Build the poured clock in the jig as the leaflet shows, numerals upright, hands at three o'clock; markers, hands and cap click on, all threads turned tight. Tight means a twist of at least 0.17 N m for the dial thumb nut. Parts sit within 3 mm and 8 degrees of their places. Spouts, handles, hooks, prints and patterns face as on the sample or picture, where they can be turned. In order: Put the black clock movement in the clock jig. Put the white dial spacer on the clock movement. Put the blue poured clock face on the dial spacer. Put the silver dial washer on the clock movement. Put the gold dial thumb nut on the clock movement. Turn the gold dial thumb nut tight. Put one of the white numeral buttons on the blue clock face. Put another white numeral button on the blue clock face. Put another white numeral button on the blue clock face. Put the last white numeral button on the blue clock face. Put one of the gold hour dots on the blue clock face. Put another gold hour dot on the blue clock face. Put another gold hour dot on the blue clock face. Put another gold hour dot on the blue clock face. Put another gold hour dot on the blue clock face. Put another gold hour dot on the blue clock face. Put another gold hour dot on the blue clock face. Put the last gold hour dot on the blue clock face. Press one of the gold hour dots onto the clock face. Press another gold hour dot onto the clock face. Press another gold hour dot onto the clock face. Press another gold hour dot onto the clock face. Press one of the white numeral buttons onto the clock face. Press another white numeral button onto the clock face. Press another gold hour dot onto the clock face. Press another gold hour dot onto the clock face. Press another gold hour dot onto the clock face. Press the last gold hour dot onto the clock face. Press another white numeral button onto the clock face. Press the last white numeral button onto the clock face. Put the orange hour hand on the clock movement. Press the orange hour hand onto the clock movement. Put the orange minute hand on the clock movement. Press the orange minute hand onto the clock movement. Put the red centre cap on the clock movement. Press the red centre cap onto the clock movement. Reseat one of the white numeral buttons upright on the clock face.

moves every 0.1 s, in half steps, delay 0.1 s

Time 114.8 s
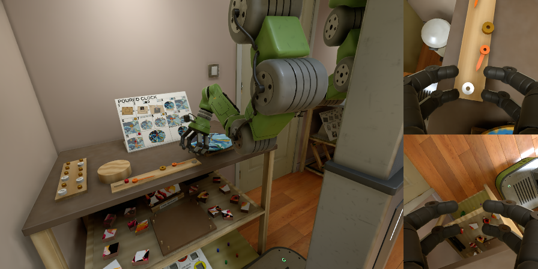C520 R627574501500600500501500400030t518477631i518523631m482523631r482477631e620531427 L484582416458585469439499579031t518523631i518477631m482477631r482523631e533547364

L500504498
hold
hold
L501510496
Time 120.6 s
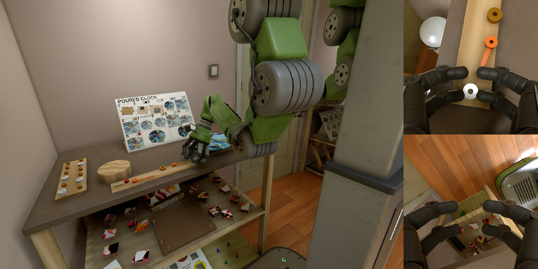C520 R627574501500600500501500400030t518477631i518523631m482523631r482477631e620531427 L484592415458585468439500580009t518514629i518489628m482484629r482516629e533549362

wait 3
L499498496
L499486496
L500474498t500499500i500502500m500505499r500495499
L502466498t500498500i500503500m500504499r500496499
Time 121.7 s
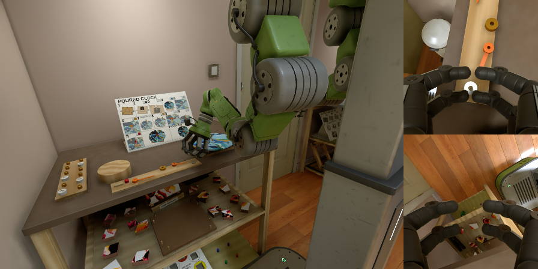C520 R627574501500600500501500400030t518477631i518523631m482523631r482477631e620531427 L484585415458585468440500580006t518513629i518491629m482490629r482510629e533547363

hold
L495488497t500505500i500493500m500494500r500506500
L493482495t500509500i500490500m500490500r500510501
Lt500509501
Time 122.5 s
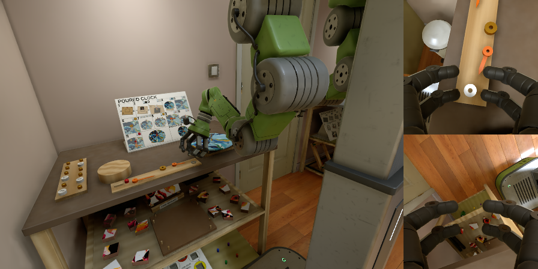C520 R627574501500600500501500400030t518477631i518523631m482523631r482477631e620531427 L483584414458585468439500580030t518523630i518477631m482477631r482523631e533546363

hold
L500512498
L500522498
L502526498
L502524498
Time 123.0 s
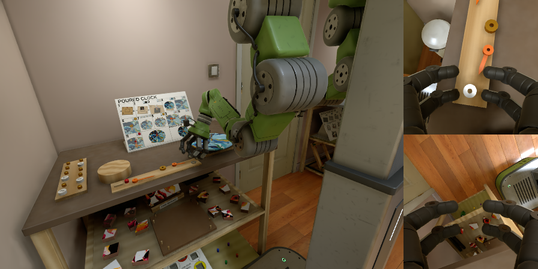C520 R627574501500600500501500400030t518477631i518523631m482523631r482477631e620531427 L483586414458585467439500580030t518523630i518477631m482477631r482523631e533548363

L500522498502500500500
L500520498
L502512498
hold
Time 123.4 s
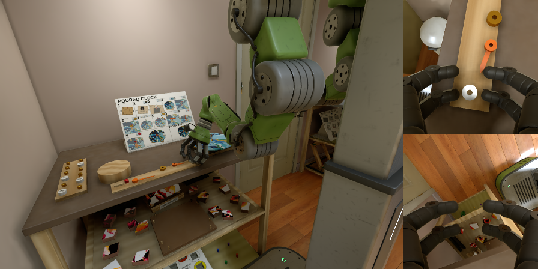C520 R627574501500600500501500400030t518477631i518523631m482523631r482477631e620531427 L483591415458585468439500579030t518523630i518477631m482477630r482523630e533549362

Lt500494500i500505500m500505501r500495501
Lm500509501r500491501
Lt500494500i500505500m500506501r500496501
Li500505500m500504501r500495501
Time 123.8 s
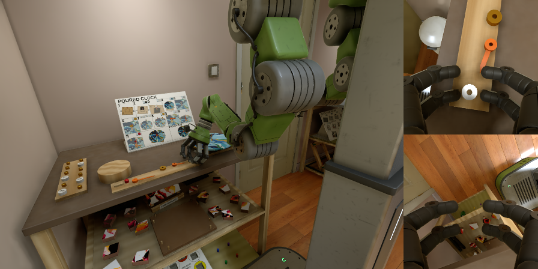C520 R627574501500600500501500400030t518477631i518523631m482523631r482477631e620531427 L483591415458585468439499580023t518519630i518480631m482480630r482520630e533549362

Li500505500m500503501r500496501
Lt500498500
Lt500497500m500500501r500500501
Lt500500499i500502498m500503498r500497498
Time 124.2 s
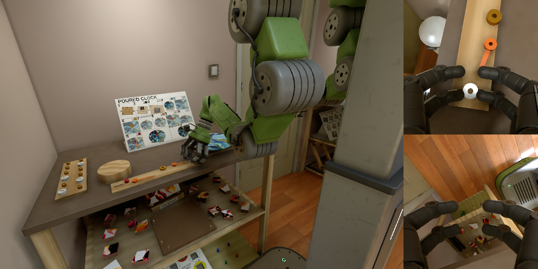C520 R627574501500600500501500400030t518477631i518523631m482523631r482477631e620531427 L483591415458585469439499580014t518516630i518486631m482484630r482516631e533549362

Lt500500498i500504497m500505497r500495497
Lm500505498
hold
Li500501500
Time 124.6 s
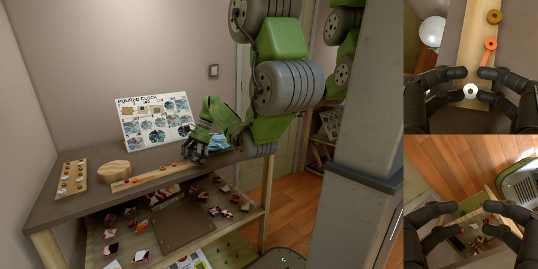C520 R627574501500600500501500400030t518477631i518523631m482523631r482477631e620531427 L483592415458585468439499580010t518515629i518489628m482484629r482516630e533549362

hold
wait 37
L499498496
L499486496
L499474496r500496499
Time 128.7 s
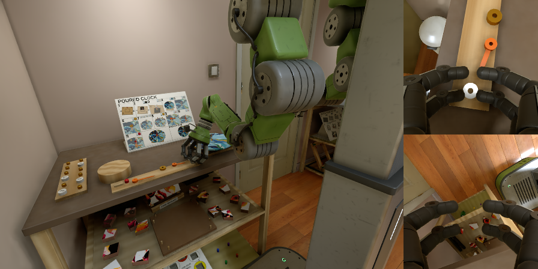C520 R627574501500600500501500400030t518477631i518523631m482523631r482477631e620531427 L483591415458585468439500580009t518515629i518490628m482485629r482515629e533549362

L500468498t500498500i500503499m500504499r500496499
L500472498t500497500i500504499m500504499r500496499
L502486498t500500502i500497502m500498502r500502502
Lt500500502i500495503r500504503
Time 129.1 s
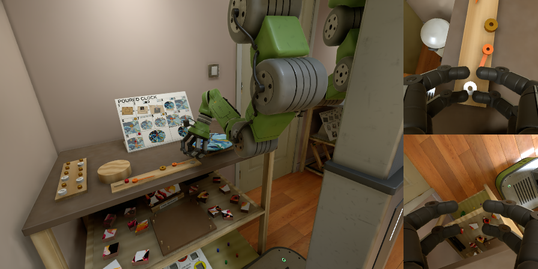C520 R627574501500600500501500400030t518477631i518523631m482523631r482477631e620531427 L483586415458585468439500580006t518513629i518492628m482491628r482509628e533547362

hold
hold
L497490496t500505500i500494500m500494500r500506500
L495482495t500510500i500490500m500490500r500510500
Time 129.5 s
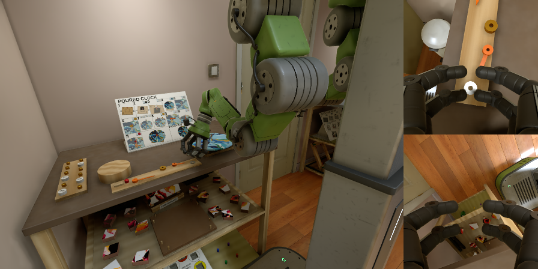C520 R627574501500600500501500400030t518477631i518523631m482523631r482477631e620531427 L483585415458585468439500580010t518513631i518487630m482487630r482513630e533547363

L495492495
L497504496
L498506498
Le500466498
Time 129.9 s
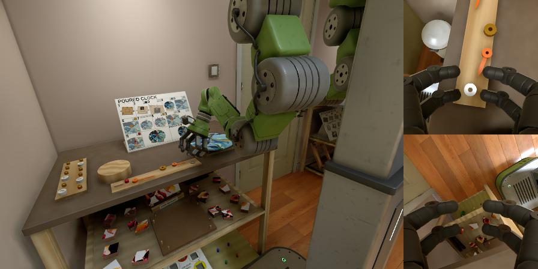C520 R627574501500600500501500400030t518477631i518523631m482523631r482477631e620531427 L483584414458585468439500580029t518523631i518478630m482478630r482522630e533547363

hold
hold
L502510498
L502522498
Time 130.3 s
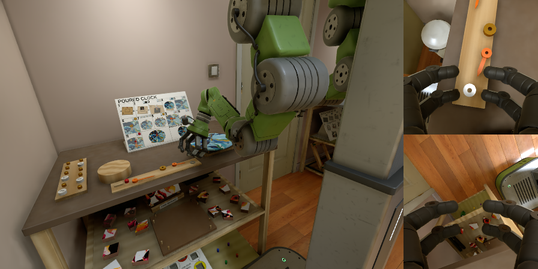C520 R627574501500600500501500400030t518477631i518523631m482523631r482477631e620531427 L482584414458585468439500580030t518523631i518477631m482478630r482523631e533547363

L502526498e501504496
L502524498e501500496
L502522498500500500500e502502498
L500520498e500504498
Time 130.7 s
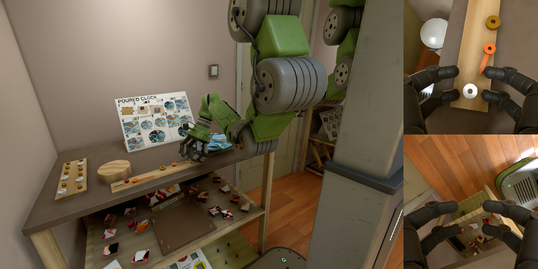C520 R627574501500600500501500400030t518477631i518523631m482523631r482477631e620530427 L483590414458585468439500579030t518523631i518477631m482478630r482523631e533548362

L500512498
L501506496
Lt500493500i500505500m500505501r500496501
Lm500509501r500491501
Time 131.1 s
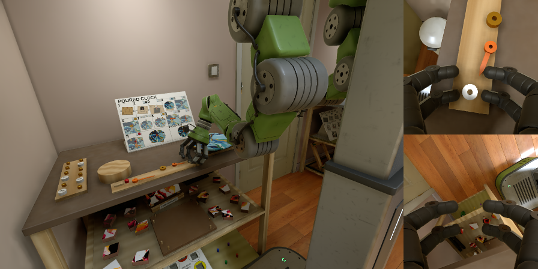C520 R627574501500600500501500400030t518477631i518523631m482523631r482477631e620531427 L483591414458585468439500579030t518523631i518477631m482478629r482523630e533548362

Li500505500m500504501
Lt500497500i500505500m500504501r500496501
Li500505500m500503501r500497501
Lt500498500m500499501r500501501
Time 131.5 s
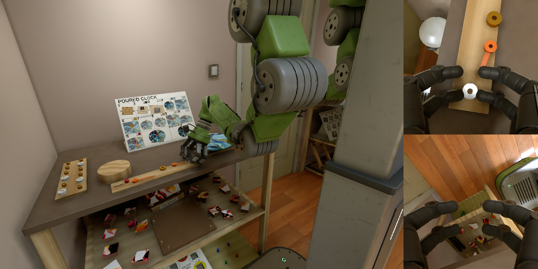C520 R627574501500600500501500400030t518477631i518523631m482523631r482477631e620531427 L483591414458585468439500580017t518516631i518483631m482483630r482516630e533548362

Lt500502500i500501500m500500501r500500501
Lt500500499i500502499m500503499r500496499
Lt500499498i500504497m500505498r500495498
hold
Lt500498499i500504498m500506498r500494498
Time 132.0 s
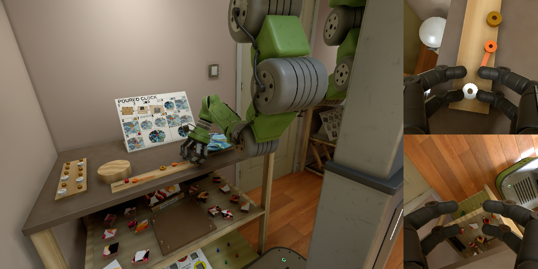C520 R627574501500600500501500400030t518477631i518523631m482523631r482477631e620531427 L483591414458585468439500580013t518516630i518487630m482484630r482516630e533548362

Li500502500
Lt500499500
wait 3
L499498496
L499486496
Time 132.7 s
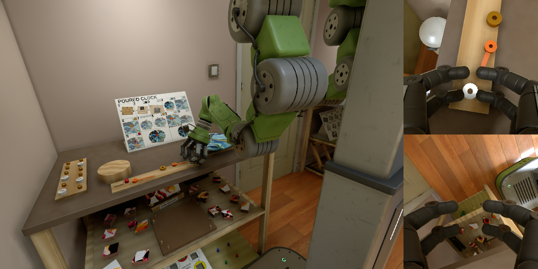C520 R627574501500600500501500400030t518477631i518523631m482523631r482477631e620531427 L483591414458585468439500580007t518514629i518491628m482484630r482515630e533548362

L499474496
L500468498t500497499i500502499m500504499r500496499
L502474498t500500502i500496503m500498503r500503503
L502486498t500500502m500497503r500504503
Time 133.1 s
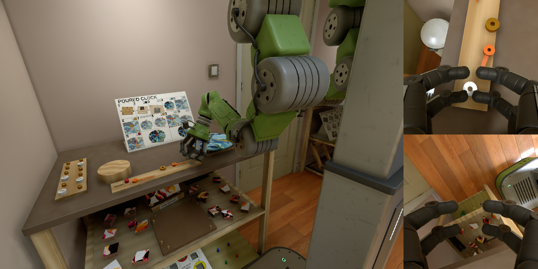C520 R627574501500600500501500400030t518477631i518523631m482523631r482477631e620531427 L483587414458585468439500580006t518513629i518491628m482490628r482510628e533546362

L500496498i500496502
hold
hold
L497490494500486500500t500505500i500495500m500495500r500505500
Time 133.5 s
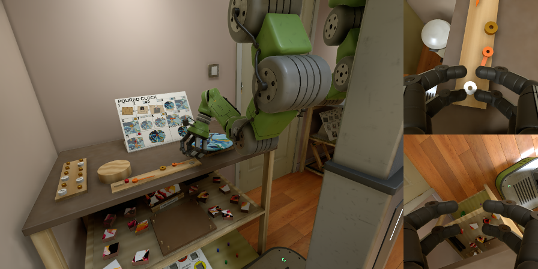C520 R627574501500600500501500400030t518477631i518523631m482523631r482477631e620531427 L483585414458585468439500580010t518513631i518487631m482487631r482513631e533546362

L497482492500472500500t500510500i500490500m500490500r500510500
L499490494500474500500
L499504496500484500500
L499506496
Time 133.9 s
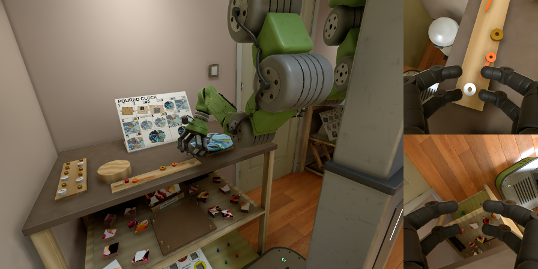C520 R627574501500600500501500400030t518477631i518523631m482523631r482477631e620531427 L482583413463585462429500570026t518521631i518480630m482480631r482521631e532542365

hold
hold
hold
L502512498
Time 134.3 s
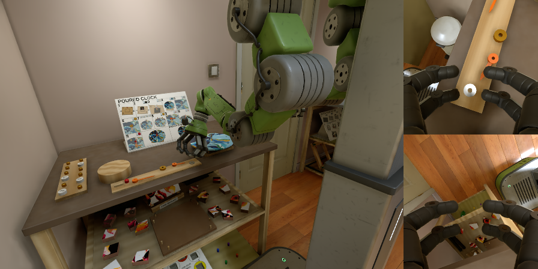C520 R627574501500600500501500400030t518477631i518523631m482523631r482477631e620531427 L482584413464585461427500568030t518523631i518477630m482477631r482523631e532542366

L502524498
L500526498
L500524498
L502522498
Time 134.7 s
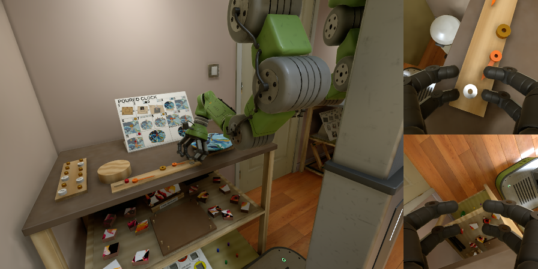C520 R627574501500600500501500400030t518477631i518523631m482523631r482477631e620531427 L482589413464585461427500568030t518523631i518477630m482477631r482523631e532544366

L502518498
L500512498
hold
Lt500493500i500505500m500505501r500495501
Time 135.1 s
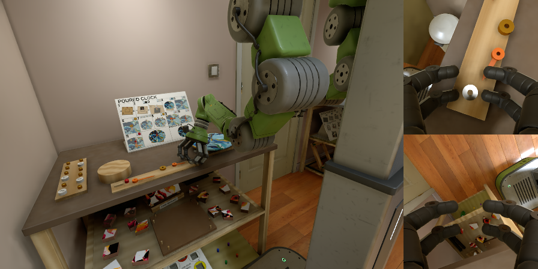C520 R627574501500600500501500400030t518477631i518523631m482523631r482477631e620531427 L482591413464585461427500568030t518523631i518477630m482477630r482523630e532545365

Lm500510501r500490501
Li500505500
Li500505500m500504501r500496501
L501506496t500499500i500505500m500499501r500500501
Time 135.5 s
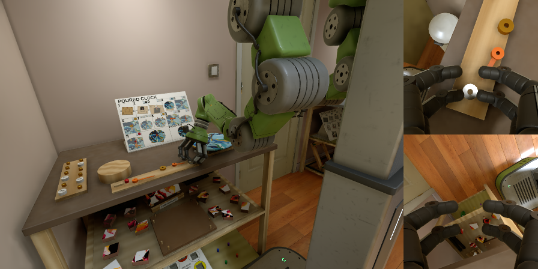C520 R627574501500600500501500400030t518477631i518523631m482523631r482477631e620531427 L482591413464585461427500568019t518517631i518482630m482484630r482516630e532545365

Lt500498500
Lt500497500
Lt500500499i500502499m500503499r500497499
Lt500499498i500504497m500506498r500494498
Lt500498497i500507496m500509497r500491497
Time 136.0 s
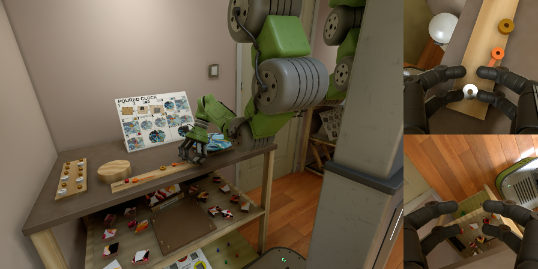C520 R627574501500600500501500400030t518477631i518523631m482523631r482477631e620531427 L482591413464585461427500568012t518514631i518486630m482484630r482516630e532545365

hold
Li500503499r500491497
hold
hold
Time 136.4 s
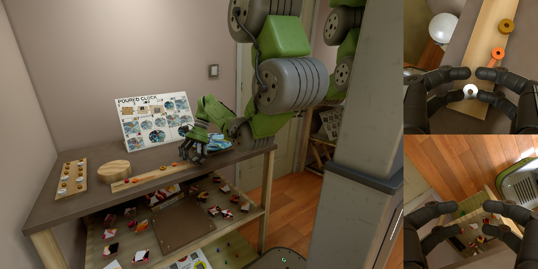C520 R627574501500600500501500400030t518477631i518523631m482523631r482477631e620531427 L482591413464585461427500568004t518512628i518493627m482484630r482516630e532545365

L501500496
L501488496
L499476496m500508496r500491496
L500468498
L500472498
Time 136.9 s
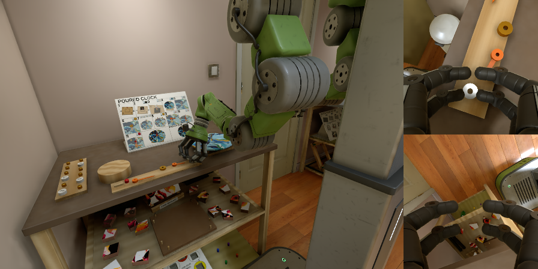C520 R627574502500600500501500400030t518477631i518523631m482523631r482477631e620531427 L482589413464585461427500568004t518512628i518492627m482484631r482516631e532544365

L502486498
hold
hold
hold
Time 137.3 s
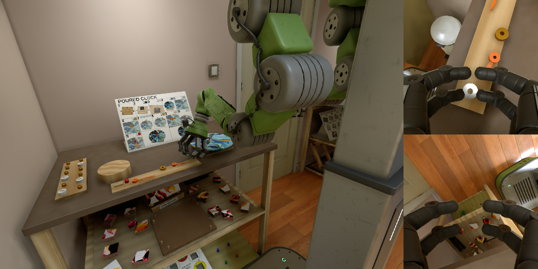C520 R627574501500600500501500400030t518477631i518523631m482523631r482477631e620531427 L483585413464585461427500568004t518512628i518492627m482484631r482516631e532542365

hold
L500488498
L500474500
L503462506500504500500
L511460519500512500500
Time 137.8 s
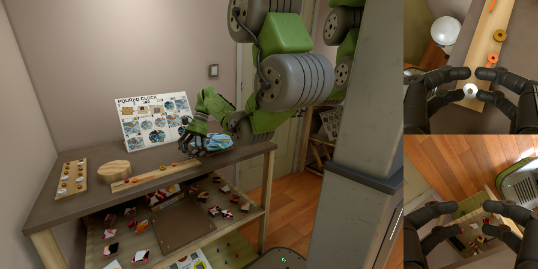C520 R627574501500600500501500400030t518477631i518523631m482523631r482477631e620531427 L482583413464585461427500568004t518512628i518492627m482484631r482516631e532541366

L523472547500528502500
L535488574498542502500
L541492587502544498500
L545490586505540491500
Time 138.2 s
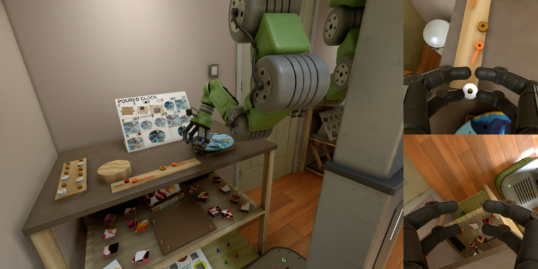C520 R627574501500600500501500400030t518477631i518523631m482523631r482477631e620531427 L486577421458584467438500578004t518512628i518492627m482484631r482516631e531539369

L547486584505536491500
L549486582503534493500
L546488578502534500500
L541492573501534504500
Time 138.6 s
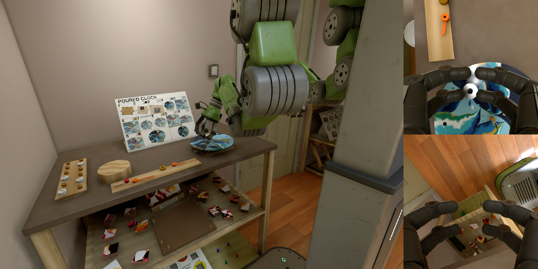C520 R627574502500600500501500400030t518477631i518523631m482523631r482477631e620531427 L495575440454587481463501593004t518512628i518492627m482484631r482516631e532540379

L531494556501528506500
L519496536501518504500
L508498515500510502500
hold
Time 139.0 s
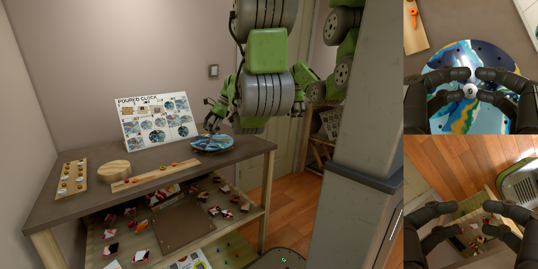C520 R627574502500600500501500400030t518477631i518523631m482523631r482477631e620531427 L504573456448585492486501599004t518512628i518492627m482484631r482516631e534542387

L499498496
hold
hold
L499506496
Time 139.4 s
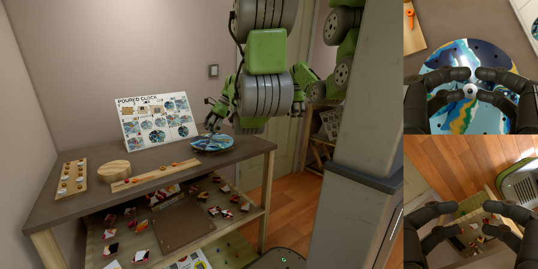C520 R627574501500600500501500400030t518477631i518523631m482523631r482477631e620531427 L504573456447585493487500599004t518512628i518492627m482484631r482516631e534542387

L501512494
L501514494
L501516496
L500518498
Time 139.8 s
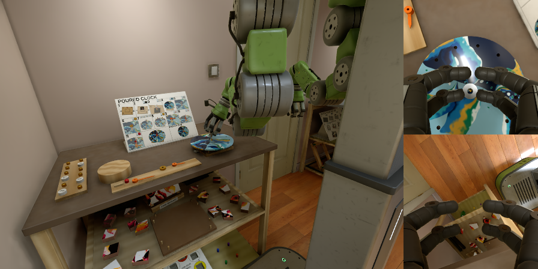C520 R627574501500600500501500400030t518477631i518523631m482523631r482477631e620531427 L504576456447585493487500599004t518512628i518492627m482484631r482516631e534543386

L500520498
L499520496
L500520498
L500518498
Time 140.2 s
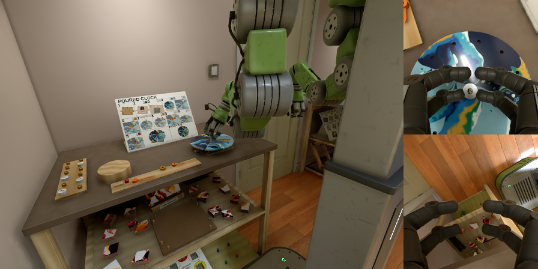C520 R627574501500600500501500400030t518477631i518523631m482523631r482477631e620531427 L504581456447585493487500599004t518512628i518492627m482484631r482516631e534544385

L500514498t500498501i500503500m500511496r500489496
L499510494t500501503i500494504m500497503r500500502
Lm500495504
Lm500493505r500504503
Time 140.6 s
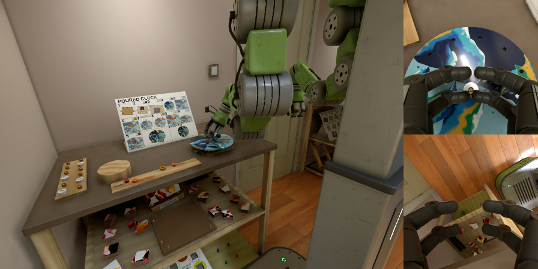C520 R627574501500600500501500400030t518477631i518523631m482523631r482477631e620531427 L504583456447585493487500599005t518512629i518491629m482491628r482510629e534545385

Li500497501m500497502r500503501
Lt500502500i500497500m500496501r500505501
Lt500508500i500492500m500490501r500511501
Lt500510500i500490500m500486501r500514501
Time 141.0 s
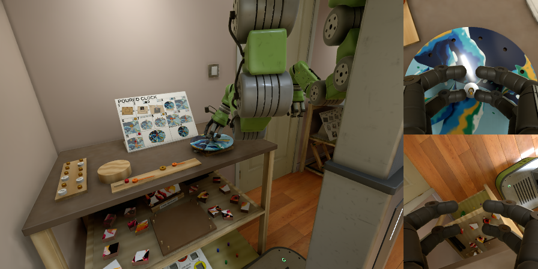C520 R627574501500600500501500400030t518477631i518523631m482523631r482477631e620531427 L504583456447585493487500599012t518514630i518486631m482486630r482514630e534545385

L500500498i500492500m500491500r500514501
Lm500496500r500505500
hold
Lm500501500
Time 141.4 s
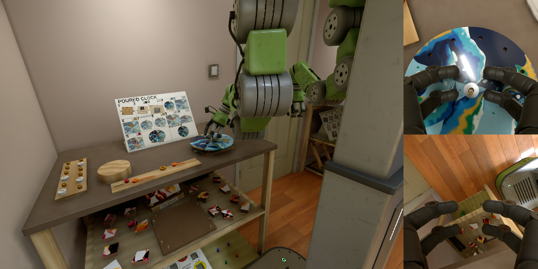C520 R627574501500600500501500400030t518477631i518523631m482523631r482477631e620531427 L504583456447585493487500599030t518523630i518477631m482476631r482526631e534545385

Lr500498500
Lr500498500
Lr500498500
hold
L500498498
L497488496502498500500
L495480495502492498500t500501500i500499500m500499500r500501500
L483486484501472494500
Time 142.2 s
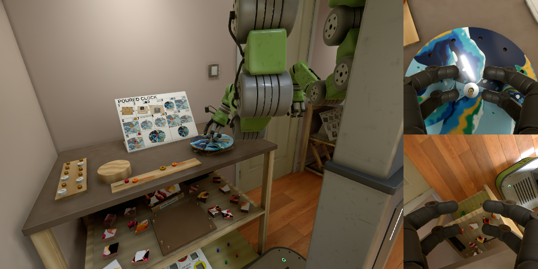C520 R627574501500600500501500400030t518477631i518523631m482523631r482477631e620531427 L504582456447585493487500599030t518523630i518477631m482477631r482523631e534545385

L472496474502452488500
L465502471506442483500i500499500
L463502469508438485500
L465502467510436486500
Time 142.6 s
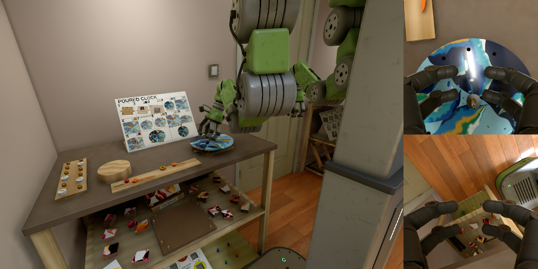C520 R627574502500600500501500400030t518477631i518523631m482523631r482477631e620531427 L499581451459589481457500590032t518524630i518476631m482476631r482524631e531540388

L467500467512436486500
L469500466512438488500
L469500468513438490500
L471502468513436494500
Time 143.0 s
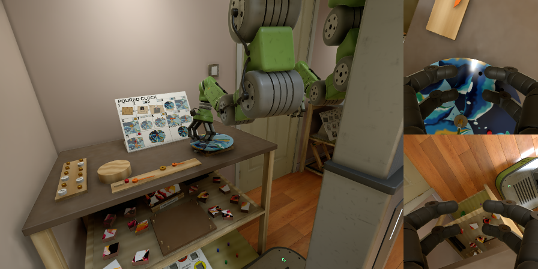C520 R627574501500600500501500400030t518477631i518523631m482523631r482477631e620531427 L492582444480594474420500561033t518524630i518476631m482476631r482524631e526533387

L471500470512436496500
L471500470510436497500
L471500470508436499500
L471500470506436501500
